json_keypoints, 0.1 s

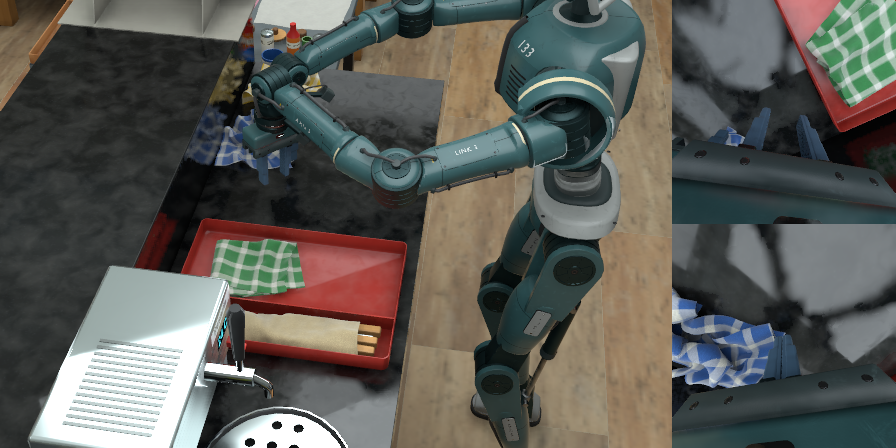R 576 42 41, 0 0 -100, -71 70 0, 0. L 579 199 115, 1 0 -100, 71 70 1, 38. Base. Camera 245 1690 1359, 10 -73 -67, -99 -15 1
{"right": {"points": [575.9, 41.8, 160.6, 583.3, 35.0, 40.6, 569.0, 49.0, 40.6]}, "left": {"points": [577.7, 198.6, 234.6, 599.5, 219.6, 114.9, 558.2, 178.7, 114.3]}, "base": [0.0, 0.0, 0.000]}

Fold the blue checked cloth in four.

{"right": {"points": [575.9, 41.7, 155.6, 585.0, 33.3, 35.6, 567.3, 50.7, 35.6]}, "left": {"points": [577.7, 198.5, 234.6, 599.5, 219.5, 114.9, 558.2, 178.6, 114.3]}, "base": [0.0, 0.1, 0.000]}
